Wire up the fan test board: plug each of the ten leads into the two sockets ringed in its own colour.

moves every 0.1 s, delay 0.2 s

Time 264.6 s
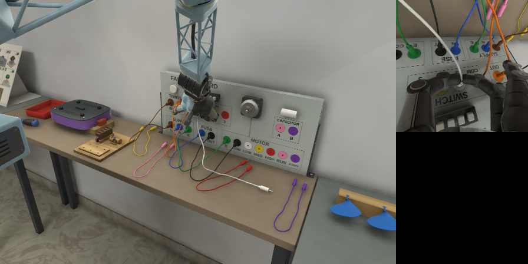C527 R505614508507571570410474535000t500487655i530598675m500509658r470596676e492476385

hold
R504499510
hold
hold
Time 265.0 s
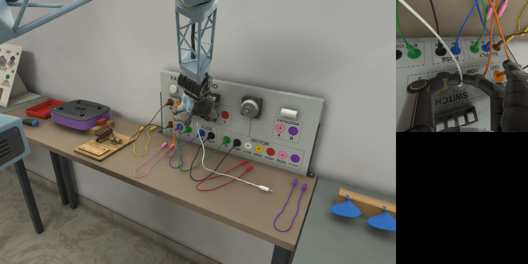C527 R505614508507571570410474535000t500487655i530598675m500509658r470596676e492476385

hold
R503499508t500508497i500500499m500486493r500501499
R502498506t500501500i500511494m500495497r500512494
R502498505t500492502i500517490m500508501r500520488
R501498503t500489503i500516490m500512502r500522486
R500498501t500489503i500514490m500513502r500518487
R498499497t500491502i500514489m500508501
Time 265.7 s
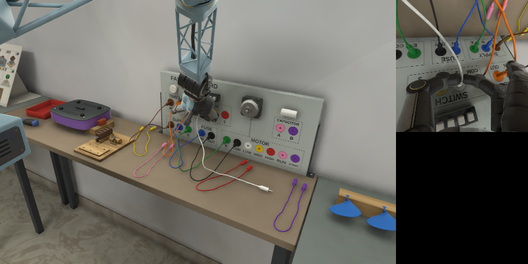C527 R505614508507571570410474535002t500486655i530608670m500511658r470606670e492476385

R498498495t500497501m500503501
R498497493i500504496
R497492490t500501500m500499500r500501499
R497488486499500499500i500502498
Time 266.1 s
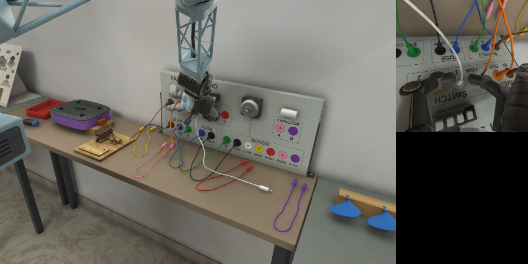C527 R505613508507571570410474535024t500475658i530624658m500522660r470624658e492476384

R497484482495499497500
R498484479490499495500i500504496
R499483477486498493500
R500483474484499491500
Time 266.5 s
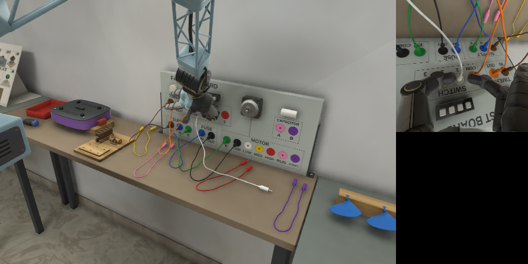C527 R504608501508574567409478535023t500476658i530622659m500522660r470625657e485464384

R502485474485501492500
R503486475486503493500i500503498
R505490474488506494500
R509493472490510495500
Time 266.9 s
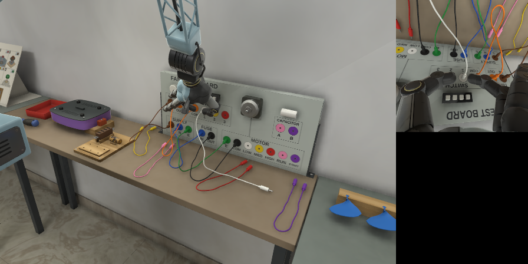C527 R505603491516583554407494537023t500476658i530622659m500522660r470625657e471450393

R512498470493515496500
R515502471497518498500
R516505474500519499500
R516509476502519500500e488502519
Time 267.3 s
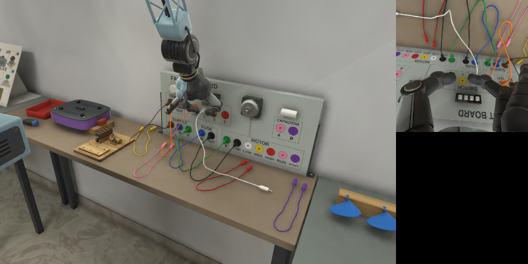C527 R508600480527588540412505548023t500476658i530624657m500522660r470625657e454440404

R516510479503520499500e492505518
R516511479504520499500e494507518
R516511479504519499500
R516511480504519499500
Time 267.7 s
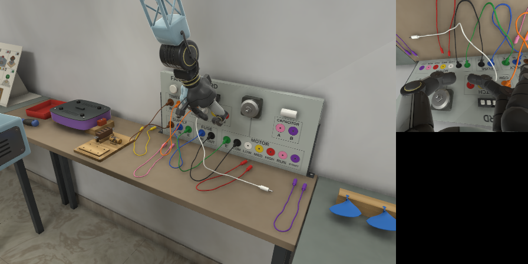C527 R515603470537586534429503570023t500476658i530625657m500522660r470625657e449440411

R518512482504519498500
R519514483503519498500
R520515484503519498500
R521515485503519497500
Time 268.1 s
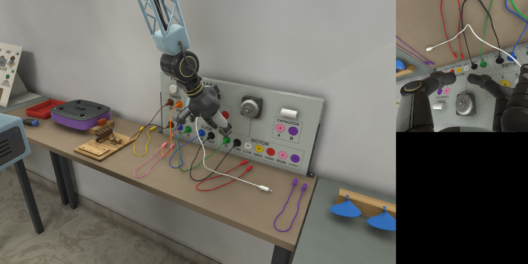C527 R522607461547584528450499587023t500476658i530625657m500522660r470625657e448444418

R521516486503519497500
R522518487503519497500
R524519488502519497500
R525520489502519496500e495532533
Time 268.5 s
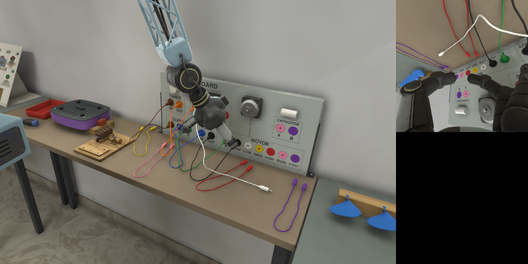C527 R532614454556581517478495597023t500476658i530625657m500522660r470625657e447454430

R525520491502519496500
R527521490502519496500
R527522491501519496500
R525521492501518497500
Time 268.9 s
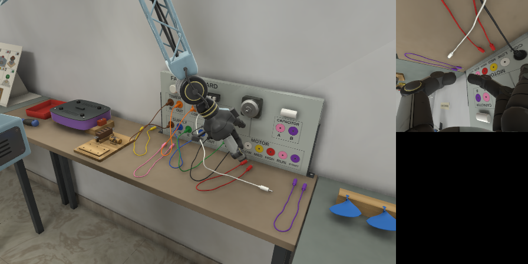C527 R542621450562579505502492600023t500476658i530625657m500522660r470625657e446464440

R523520494500516497500
R521517493500515497500
R518516495500513497500
R513510497500509497500
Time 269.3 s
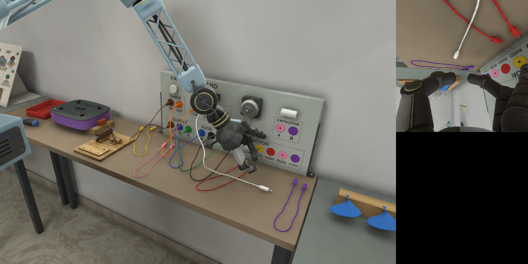C527 R553630445564576490526490596023t500476658i530625657m500522660r470625657e440483456

R506505498
R501501499500501499500
hold
hold
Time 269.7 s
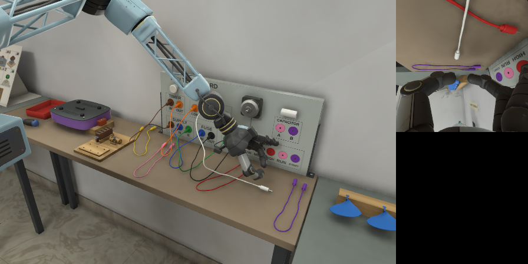C527 R558634444565574482539489592023t500476658i530625657m500522660r470625657e431502467

R500512498
R500523497500501500500
R501529497
R501527499499501500500
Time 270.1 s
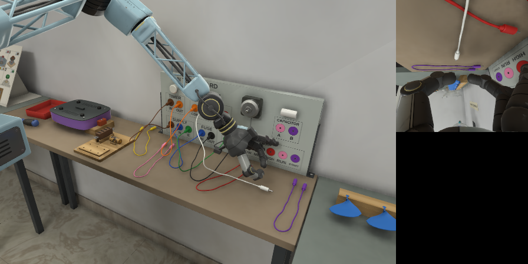C527 R558635444565574482539488591023t500476658i530625657m500522660r470625657e431503467

R500522498
R499518499
R500514499
R500512500
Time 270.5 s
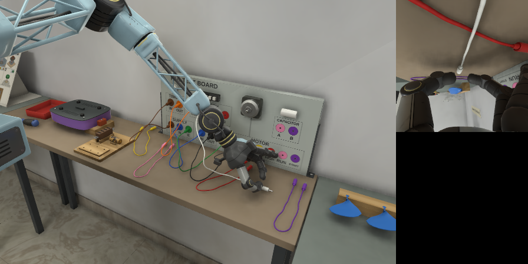C527 R558646443565574480540489591023t500476658i530625657m500522660r470625657e432514469

R500507501
Rt500501501m500498500
Rt500504501m500495500
Rm500495500
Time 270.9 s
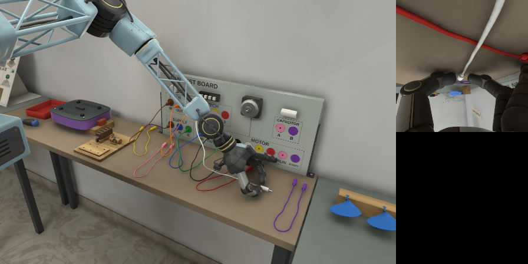C527 R558650442565573480540489591022t500476657i530625657m500522660r470625657e433517469

Rm500495500
R500505501501500500500t500503501m500495500
Rm500495500
Rt500503501m500495500
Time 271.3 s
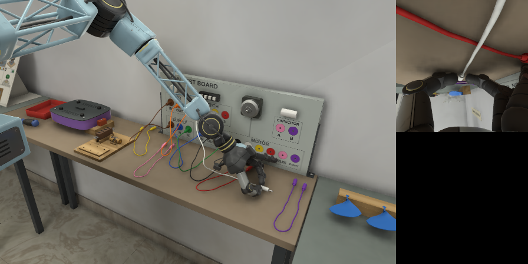C527 R558650442565574480540489591013t500480657i530625657m500517660r470625657e433517469

Rm500495500
Rt500498501m500499499
Rt500505498i500496503m500489493r500497503
Rt500512493i500493506m500478485r500493506
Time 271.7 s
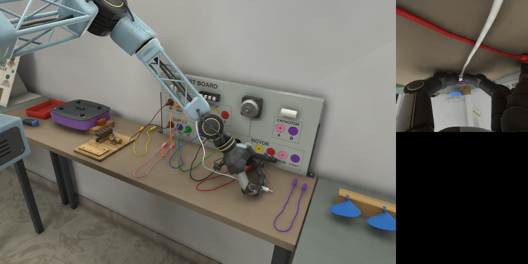C527 R558650442565574480540489591006t500482657i530625656m500512661r470625657e434516468

Rt500518490i500493506m500472479r500493506
R500504500i500492506r500492506
R500499500t500520489i500492506m500471479r500492506
R499493499i500492506r500492506
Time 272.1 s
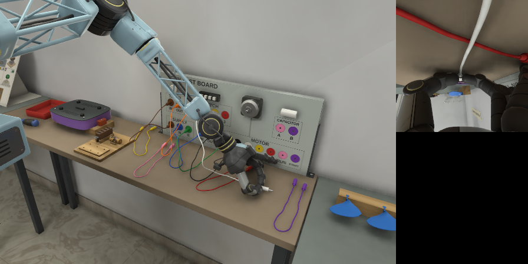C527 R558650443565574481540489591005t500482657i530623658m500510659r470619662e434515468

R498486496i500492506r500492505
R496481494t500519487i500492506r500492505
R496480493t500516489i500492505m500474481r500492505
R496483493t500513491i500492505m500479486r500492505
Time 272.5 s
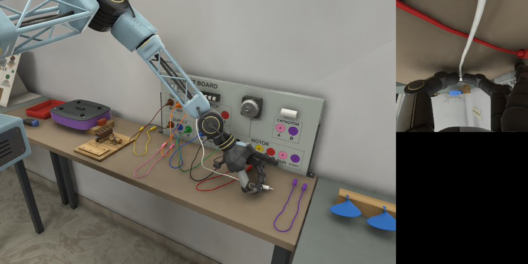C527 R558647442565574481540488591005t500483658i530615664m500511660r470610669e435512467

R498490495t500510493i500492505m500484490r500491505
R499496498t500509494i500492505m500485491r500496502
Ri500492504
Ri500491504
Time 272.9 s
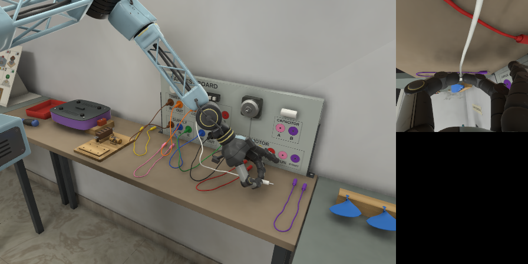C527 R557641440565574481540488591005t500483658i530606670m500511660r470600675e435504466

hold
hold
R499498498500498500500
R496493497501493500500
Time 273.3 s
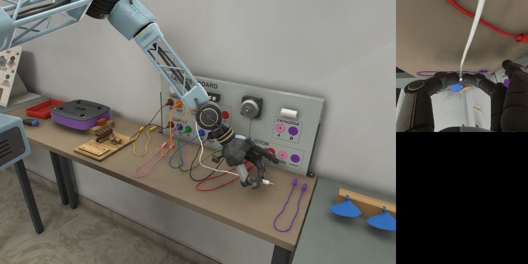C527 R556641440565574481540489591005t500483658i530596675m500511661r470598675e434504466

R495488497502490500500t500510494m500484491
R495483498502486500500t500512492m500481488e541446454
R492481500502483500500t500514491m500478486e537451452
R491479500503481500500t500516490m500475483e536453448
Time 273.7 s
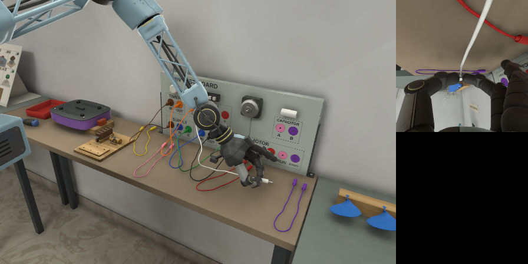C527 R555638439566574486533488594005t500483658i530595676m500511661r470598675e444492458

R491480498504481500500t500518488m500473480
R491481498504481500500t500519486m500470477
R491483499504481501500
R492484501503481501500
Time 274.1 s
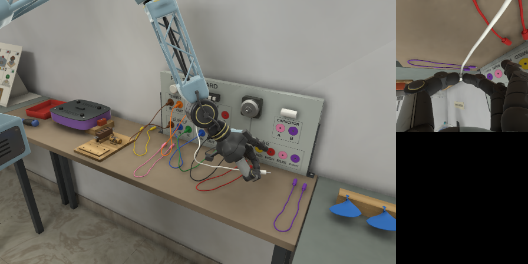C527 R552630439568574505509485598005t500483658i530595676m500511661r470598675e457474439

R493487502503481501500
R493492505504481501500
R494497507504481501500
R495502510504481501500
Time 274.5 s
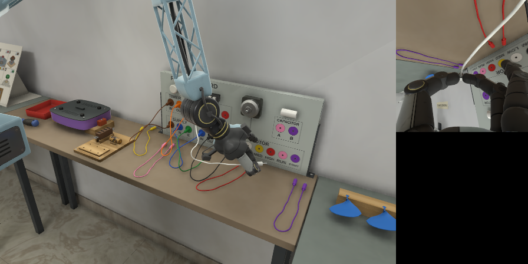C527 R548624440563573525483481597004t500483658i530595676m500511661r470598675e467464420

R494506513503481502500
R493508514503480502500
R492508513503480502500
R491509512504481502500e525513461
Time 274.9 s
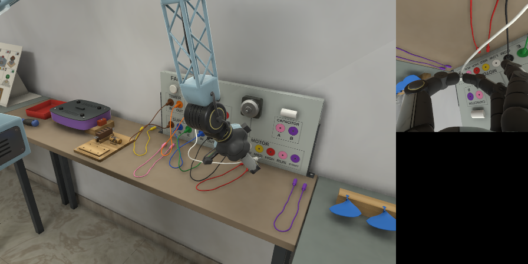C527 R545624445553573544460477588004t500483658i530595676m500511661r470598675e476463406

R490509513504481502500e524514462
R490509513503481502500e522516464
R491509514503481503500e520517468
R493511516502481503500e519521472
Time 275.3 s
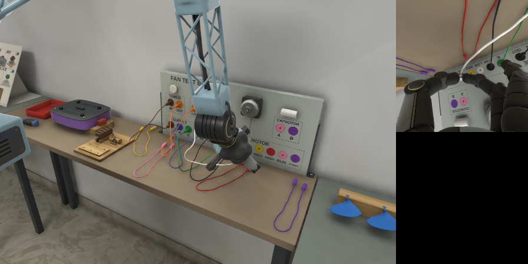C527 R541627451538571559438472574004t500483658i530595676m500511661r470598675e485467392

R496512519502481503500e518524479
R502515525502484502500
R510516531502487502500m500471478
R515513534501492502500
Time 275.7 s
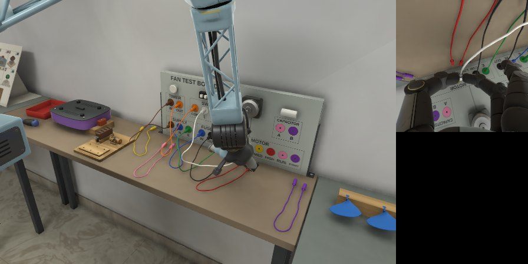C527 R538632459517570569421467552004t500483658i530595676m500511661r470598675e493478382

R517507532500496501500t500517487i500498501m500474481r500499500
R515502528t500516489m500476484
R513500524t500516488i500499501m500475483r500498500
R509500515t500514490m500478486r500497501
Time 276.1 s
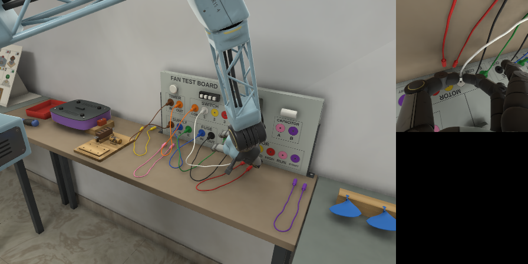C527 R543636471508570571417465543005t500483658i530594676m500511661r470598675e495485387

R505499506t500511492i500497501m500483490r500495502
Rt500510493i500498501m500486492
Ri500500501r500498501
Ri500502499r500501500
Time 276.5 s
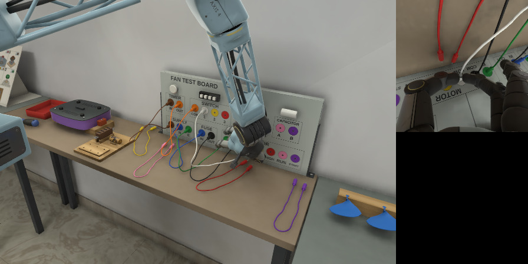C527 R546636477508570571417465543005t500483658i530592677m500511661r470593677e495488392

R499500502501500499500
R499501505501499499500
R500502507
R501501508e501504501
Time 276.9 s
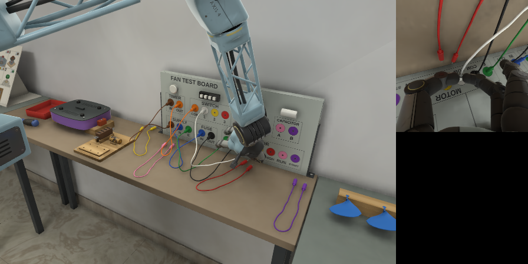C527 R546636478508569572417466543005t500483658i530593677m500511661r470594677e495488392

R502500507
R503500505
R502500505501498499500
R501500504501496499500
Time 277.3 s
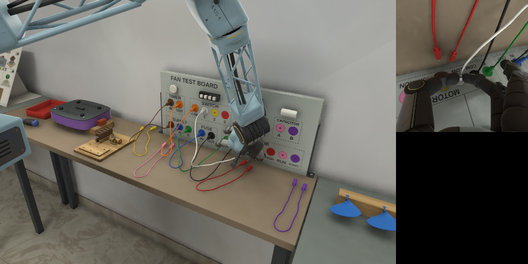C527 R547637481508569572416466542005t500483658i530593676m500511661r470594677e495490393

R502499503501497499500
R502499504
R502499505t500511495i500501500m500482489r500501499
R502499505t500513494m500478486
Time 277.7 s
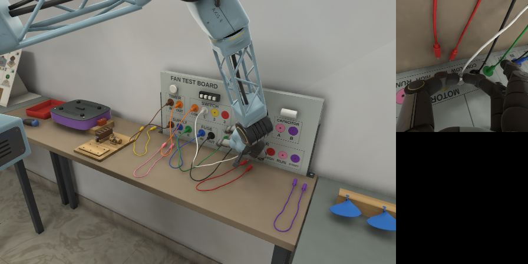C527 R548637482506568573414466539005t500483657i530593676m500511661r470594677e495491394

R501499504t500515492m500475483
Rt500517490m500473480
Rt500518488m500470477
Rt500520487m500468474
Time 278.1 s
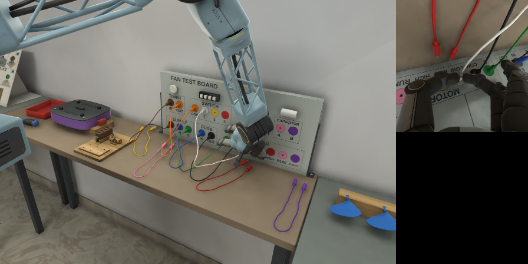C527 R548637483506568573414466539004t500483658i530595676m500511662r470595676e495491395

Rt500517489m500472479
R500500502t500508496m500487493
R500500501500499500500t500499500m500499500
R499501499500498500500m500501500
R498501498500497500500t500499500
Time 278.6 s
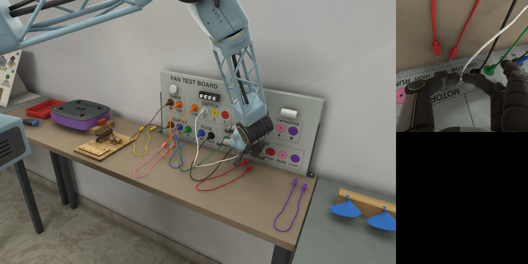C527 R548637483506568573414466539004t500483658i530595676m500511662r470595676e495491395

R497503496500497500500t500499500m500502500
R496505496500496500500t500497500m500503500
R496505497500497500500t500494500i500507497m500507500r500507497
R497505500t500496500i500518490m500507499r500518490
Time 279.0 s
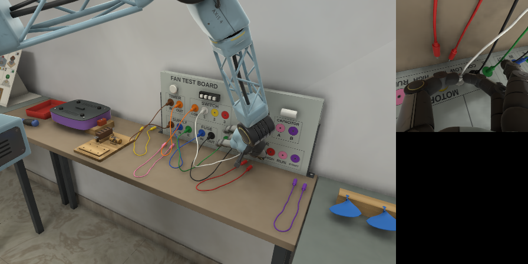C527 R547637483504568573413466536007t500482658i530595676m500512662r470595676e495492395

Rt500499500i500520489m500504499r500520489
Rt500501500i500517488r500517488
Rt500503500i500514489m500498499r500514489
Rt500506500i500510492m500494499
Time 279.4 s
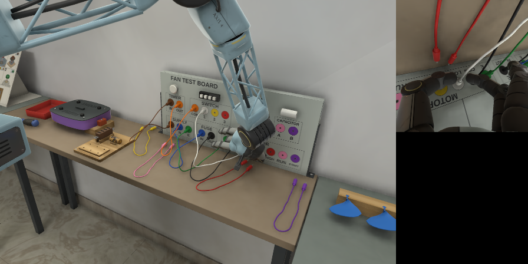C527 R546639482502568573412466534017t500478658i530610668m500519661r470611668e496494395

hold
Rt500504500m500495500
Rt500504500m500495500
Rm500495500
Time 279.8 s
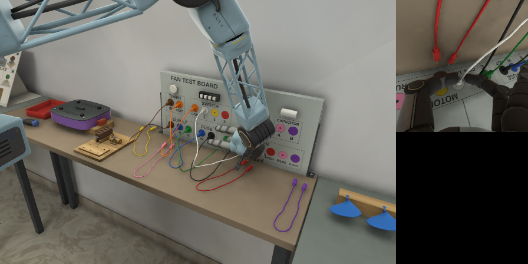C527 R546639482502568573412466534008t500482658i530625657m500514660r470624658e496493395

Rt500499500m500495500
Rt500502498i500499501m500495497r500499501
Rt500507496i500495504m500490494r500493505
Rt500511494i500492507m500486491r500493506
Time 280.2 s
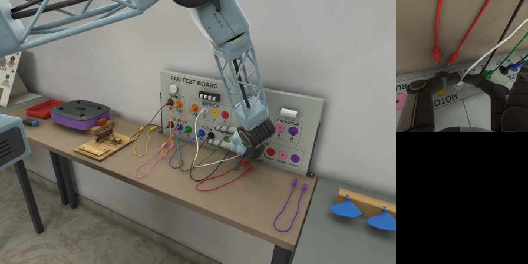C527 R546639482502568573412466534002t500484659i530625657m500510661r470624657e496493395

Ri500492506m500486491r500492506
Ri500492506r500492506
Rt500510495i500492506m500486492r500492506
R500500501i500492505r500492505
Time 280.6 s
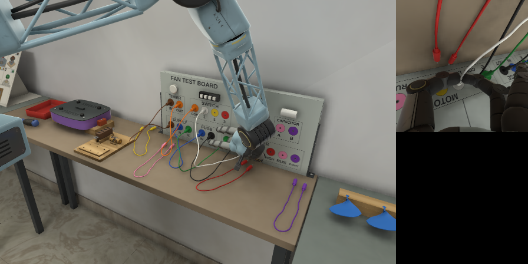C527 R546639482502568573412466534000t500485658i530618663m500508659r470617663e496493395

R501500502i500492505r500492505
R501499504t500510494i500492505m500485491r500492505
R502499507i500492504m500484491r500492505
R503499509t500510494i500494503r500492504
